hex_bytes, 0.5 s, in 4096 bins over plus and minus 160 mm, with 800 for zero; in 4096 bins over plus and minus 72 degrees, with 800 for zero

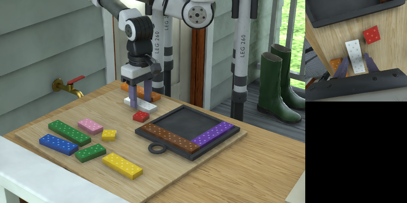R -43 686 1346, 0 100 -1, -69 -1 -72, 48. Camera 720, 0 46 89, 100 1 0

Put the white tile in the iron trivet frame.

7FF7FF808800800800C90
